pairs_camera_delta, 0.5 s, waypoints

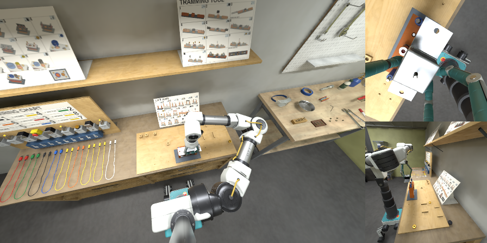R 51 202 836, 1 54 84, 20 82 -53, 41, tips 0 -49 200, 11 12 203, -11 12 203. Base. Camera 1076, 0 -54 -84

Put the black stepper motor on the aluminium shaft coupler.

position x=-3 y=-15 z=+10 rotation rx=-0.2 ry=+0.5 rz=+0.3 grip=-15 thumb thumb_x=+0 thumb_y=+25 thumb_z=-3 index index_x=-3 index_y=-14 index_z=-3 middle middle_x=+4 middle_y=-14 middle_z=-3 | base forward=+0 left=+0 turn_left=+0.0
